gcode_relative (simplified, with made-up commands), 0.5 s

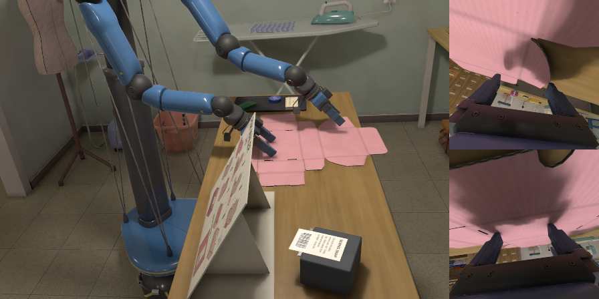R 618 11 21, 58 41 -71, -58 82 0, 94. L 736 279 43, 60 32 -73, -58 80 -13, 94. Base. Camera 1396 -1093 749, -59 65 -48, 77 63 -10

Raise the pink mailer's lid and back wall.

T1 G91 G1 X0.0 Y0.0 Z0.0 A0.0 B0.0 C0.0 S93.8
T2 G91 G1 X-10.2 Y15.0 Z18.5 A-16.3 B-11.5 C1.9 S94.0
M100 (base) -0.1 -0.3 -0.1
